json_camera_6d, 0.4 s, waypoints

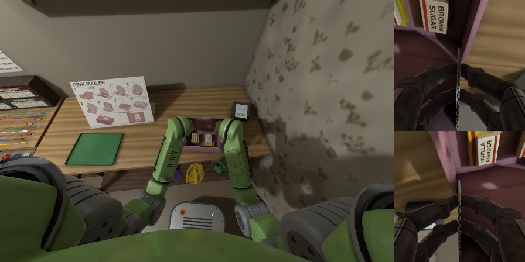R 139 -14 759, 5 -4 100, -98 -20 4, 0, tips 18 -6 146, 18 6 145, -18 6 145, -18 -6 145. L -66 -25 766, 0 -5 100, -99 12 1, 0, tips 18 5 146, 18 -7 146, -18 -8 146, -18 4 146. Base. Camera 786, 0 -54 -84
{"right": {"position": [0.139, -0.014, 0.759], "rotation": [-0.199, 0.979, 0.047, -0.979, -0.201, 0.045], "gripper": 0.000, "thumb": [0.018, -0.006, 0.146], "index": [0.018, 0.006, 0.145], "middle": [-0.018, 0.006, 0.145], "ring": [-0.018, -0.006, 0.145]}, "left": {"position": [-0.066, -0.025, 0.766], "rotation": [0.120, 0.992, 0.047, -0.993, 0.120, 0.010], "gripper": 0.000, "thumb": [0.018, 0.005, 0.146], "index": [0.018, -0.007, 0.146], "middle": [-0.018, -0.008, 0.146], "ring": [-0.018, 0.004, 0.146]}, "base": [0.000, 0.000, 0.000]}

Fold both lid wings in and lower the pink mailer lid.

{"right": {"position": [0.137, 0.019, 0.772], "rotation": [-0.187, 0.912, 0.365, -0.980, -0.197, -0.010], "gripper": 0.000, "thumb": [0.018, 0.022, 0.127], "index": [0.018, -0.032, 0.117], "middle": [-0.018, -0.032, 0.117], "ring": [-0.018, 0.032, 0.117]}, "left": {"position": [-0.066, 0.009, 0.780], "rotation": [0.131, 0.923, 0.361, -0.991, 0.117, 0.059], "gripper": 0.000, "thumb": [0.018, -0.023, 0.127], "index": [0.018, 0.032, 0.116], "middle": [-0.018, 0.032, 0.116], "ring": [-0.018, -0.034, 0.116]}, "base": [0.000, 0.000, 0.000]}
